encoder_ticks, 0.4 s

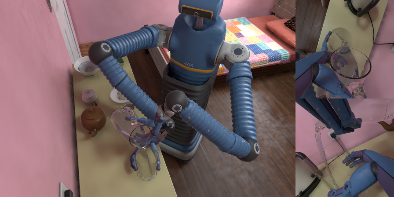R joints 118 10 -129 111 -159 91 31, 799 83 64, 84 48 -24, 50 -87 1, 90, tips 16 -7 143, 23 96 142, 6 98 142, -10 99 137. L joints 74 26 -41 113 66 -95 173, 748 -23 237, 40 -87 -29, -10 -35 93, 96, tips 5 7 144, 25 -101 142, 7 -106 141, -10 -107 137. Torso joints 228. Camera 1159 284 987, -59 -33 -74, -49 87 0
3387,2167,583,3315,244,3083,2401,90,16,-7,143,23,96,142,6,98,142,-10,99,137,2886,2346,1580,3329,2802,967,4017,96,5,7,144,25,-101,142,7,-106,141,-10,-107,137,228

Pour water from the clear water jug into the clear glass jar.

3387,2167,583,3316,244,3083,2403,75,17,33,142,21,67,140,6,82,140,-10,89,138,2879,2340,1598,3325,2815,966,4023,80,14,-31,145,22,-66,139,6,-81,140,-10,-99,138,228
